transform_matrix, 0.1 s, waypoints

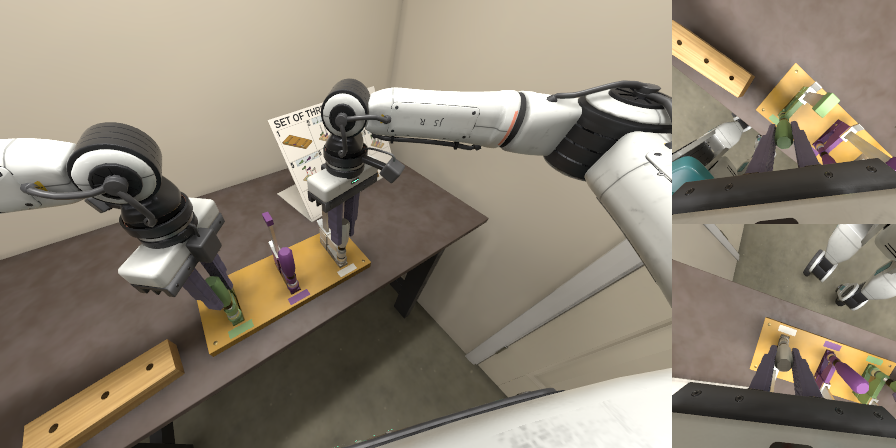R 473 -107 960, 0 0 -100, -51 86 0, 27. L 386 139 959, 0 0 -100, 94 -35 0, 27. Base. Camera 149 -18 1337, 68 -15 -72, -22 -97 0
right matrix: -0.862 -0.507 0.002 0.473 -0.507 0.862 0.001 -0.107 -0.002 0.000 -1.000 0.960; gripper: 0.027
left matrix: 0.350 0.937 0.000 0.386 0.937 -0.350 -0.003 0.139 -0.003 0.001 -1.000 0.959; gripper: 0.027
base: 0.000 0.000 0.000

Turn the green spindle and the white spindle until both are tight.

right matrix: -0.990 0.143 -0.001 0.473 0.143 0.990 -0.001 -0.107 0.000 -0.001 -1.000 0.960; gripper: 0.000
left matrix: 0.844 0.536 -0.003 0.386 0.536 -0.844 -0.001 0.138 -0.003 0.000 -1.000 0.959; gripper: 0.000
